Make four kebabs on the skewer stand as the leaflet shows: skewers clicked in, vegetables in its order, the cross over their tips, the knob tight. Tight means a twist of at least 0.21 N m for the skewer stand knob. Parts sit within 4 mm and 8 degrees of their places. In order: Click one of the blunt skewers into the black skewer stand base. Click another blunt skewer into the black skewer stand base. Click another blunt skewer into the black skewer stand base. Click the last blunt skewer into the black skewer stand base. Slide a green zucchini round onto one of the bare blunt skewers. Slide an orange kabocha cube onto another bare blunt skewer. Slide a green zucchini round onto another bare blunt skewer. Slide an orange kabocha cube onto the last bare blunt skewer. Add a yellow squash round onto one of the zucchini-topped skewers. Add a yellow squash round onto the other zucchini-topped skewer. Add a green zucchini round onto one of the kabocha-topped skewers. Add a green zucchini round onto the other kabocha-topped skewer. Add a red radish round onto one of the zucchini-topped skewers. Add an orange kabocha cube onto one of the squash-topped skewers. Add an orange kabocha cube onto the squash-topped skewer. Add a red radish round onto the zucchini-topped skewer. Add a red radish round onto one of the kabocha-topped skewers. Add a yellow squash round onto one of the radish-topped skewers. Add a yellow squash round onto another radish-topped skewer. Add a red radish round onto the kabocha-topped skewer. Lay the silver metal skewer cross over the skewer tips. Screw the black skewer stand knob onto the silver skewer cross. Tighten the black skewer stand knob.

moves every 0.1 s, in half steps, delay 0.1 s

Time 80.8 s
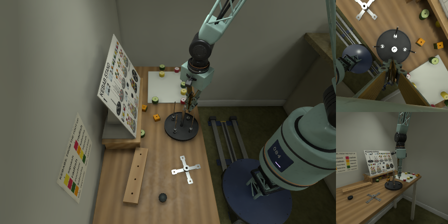C550 R538688417501600500423501564003e584494402

R500542500
R500532500
R500528500
R502526500
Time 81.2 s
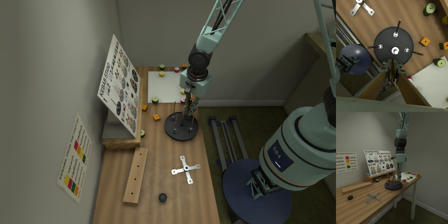C550 R538697417500600500423500564003e576501405

R500526500
R500524500
R500522500
R500524500
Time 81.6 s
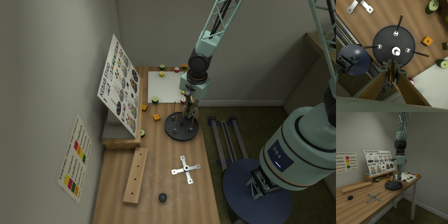C550 R538701417500600500423500564003e572504406

hold
hold
R500512500
R500506500
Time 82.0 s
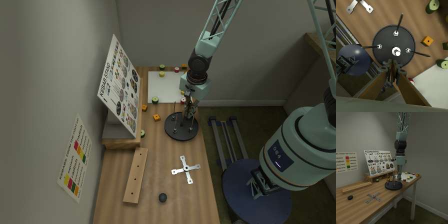C550 R538702417500600500423500564003e572504406

R500500500
R500496500
R500494500
hold
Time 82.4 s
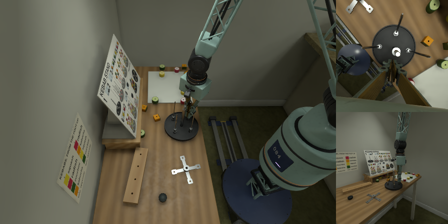C550 R538702417500600501423500564003e572504406

hold
R500494500502500500518
R500494500500498500500
hold
